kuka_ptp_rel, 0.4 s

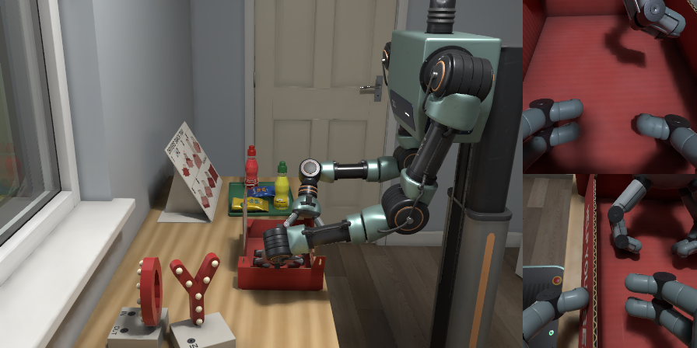R joints -14 -3 102 40 -82 -6, 357 -62 800, 11 68 -73, 99 -2 13, 30, tips 0 -26 130, 12 20 131, -12 20 131. L joints 8 -8 67 43 -81 -14, 430 -7 764, -5 -76 -64, -99 10 -4, 46, tips 0 31 129, 12 -30 130, -12 -33 131. Torso joints 783. Base. Camera 478 1304 1485, 0 -95 -32, -100 -1 1

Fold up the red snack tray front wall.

R: PTP_REL {A1 -0.98, A2 -0.18, A3 0.66, A4 -0.51, A5 -2.75, A6 2.20}
R: GRIP(21.6)
R: SET_index({index_x 0.0, index_y -6.1, index_z 0.0})
R: SET_middle({middle_x 0.0, middle_y -6.1, middle_z 0.0})
L: PTP_REL {A1 -0.04, A2 -0.01, A3 0.06, A4 -0.02, A5 -0.01, A6 0.01}
L: GRIP(48.1)
L: SET_middle({middle_x 0.0, middle_y 1.3, middle_z -0.2})
